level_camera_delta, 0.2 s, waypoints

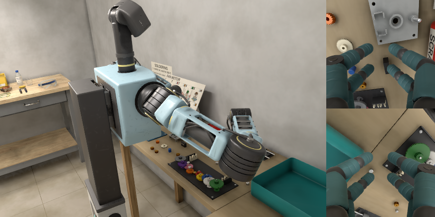R 238 614 873, 0 100 0, -95 0 31, 20, tips 19 -19 131, 19 18 131, -19 18 131, -19 -18 131. L 19 655 1339, 0 100 -1, 94 0 35, 21, tips 19 19 131, 19 -18 131, -19 -18 131, -19 19 131. Base. Camera 727, -3 36 93, 100 8 0

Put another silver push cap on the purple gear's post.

R501501499500500500499t500500500i500500500m500500500r500500500 L469510649500534500501t500500500i500499500m500500500r500501500 B500500500
